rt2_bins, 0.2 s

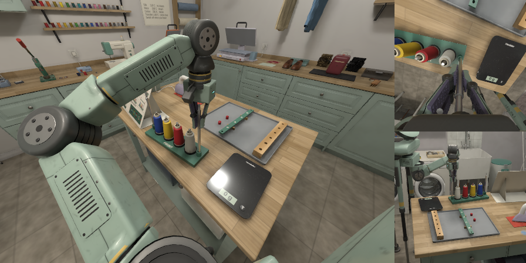R 578 -195 1079, 0 0 -100, -77 -64 0, 9. Base. Head -24 40. Camera 234 -34 1355, 70 -31 -64, -40 -91 0

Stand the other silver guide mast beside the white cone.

0 128 128 124 128 128 128 254 128 128 128 128 128
